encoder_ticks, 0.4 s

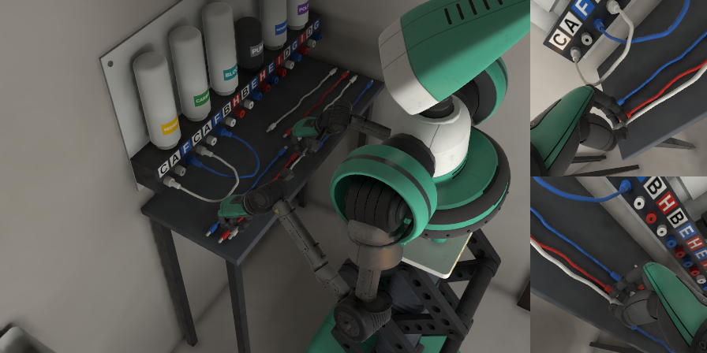R joints -3 13 -23 129 -13 -85 23, 400 -138 56, 3 -11 -99, 100 -1 3, 6, tips 15 36 125, 24 56 126, 6 58 126, -10 40 59, -21 40 54. L joints -7 13 -11 131 -4 -81 14, 403 190 55, 2 10 -100, -100 1 -2, 6, tips 15 -36 124, 24 -57 125, 6 -59 124, -10 -40 58, -21 -39 53. Torso joints 293. Base. Camera -209 905 1241, 40 -55 -73, -83 -56 -3
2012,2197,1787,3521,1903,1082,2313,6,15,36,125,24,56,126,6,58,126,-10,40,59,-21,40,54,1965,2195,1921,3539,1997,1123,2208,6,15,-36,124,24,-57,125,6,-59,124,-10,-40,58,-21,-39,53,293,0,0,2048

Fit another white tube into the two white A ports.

2033,2189,1789,3543,1910,1039,2298,0,17,58,116,22,46,122,5,46,120,-10,42,56,-22,41,51,1986,2192,1923,3563,2004,1079,2200,0,17,-56,116,22,-47,122,6,-51,121,-11,-42,56,-21,-41,51,293,0,0,2048
